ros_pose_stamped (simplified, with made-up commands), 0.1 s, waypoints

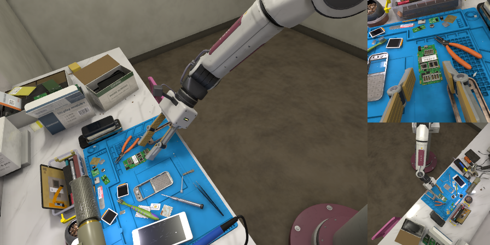R 90 -775 32, 58 -55 -60, -68 -73 0, 51. Camera 421 -480 556, -62 -30 -72, -30 94 -14
pose: {position: {x: 0.0903, y: -0.7753, z: 0.0319}, orientation: {x: 0.832, y: -0.329, z: 0.416, w: 0.164}}
gripper: {position: 0.0508}

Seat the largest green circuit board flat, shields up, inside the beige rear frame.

pose: {position: {x: 0.0909, y: -0.7757, z: 0.0229}, orientation: {x: 0.831, y: -0.329, z: 0.417, w: 0.165}}
